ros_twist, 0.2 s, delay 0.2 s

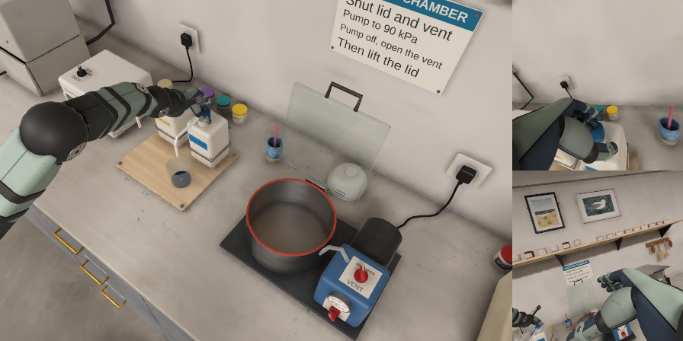R 402 -52 510, -1 96 -28, 96 9 26, 81, tips 13 -10 103, 18 89 104, 3 90 105, -11 90 102. L 518 636 218, 54 0 -84, -7 -100 -4, 39, tips 13 -14 104, 18 -65 105, 3 -65 105, -9 -65 101. Camera 521 -122 936, 10 61 -79, 99 -15 2

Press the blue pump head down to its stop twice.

right_twist: {linear: {x: 0.003, y: 0.004, z: -0.001}, angular: {x: 0.00, y: 0.00, z: 0.00}}
right_gripper: {position: 0.081}
right_thumb: {thumb_x: 0.000, thumb_y: 0.000, thumb_z: 0.000}
right_index: {index_x: 0.000, index_y: 0.000, index_z: 0.000}
right_middle: {middle_x: 0.000, middle_y: 0.000, middle_z: 0.000}
right_ring: {ring_x: 0.000, ring_y: 0.000, ring_z: 0.000}
left_twist: {linear: {x: 0.005, y: -0.002, z: 0.096}, angular: {x: 0.00, y: 0.00, z: 0.00}}
left_gripper: {position: 0.058}
left_thumb: {thumb_x: 0.000, thumb_y: 0.037, thumb_z: 0.000}
left_index: {index_x: 0.000, index_y: -0.033, index_z: 0.000}
left_middle: {middle_x: 0.000, middle_y: -0.033, middle_z: 0.000}
left_ring: {ring_x: -0.008, ring_y: -0.049, ring_z: -0.002}
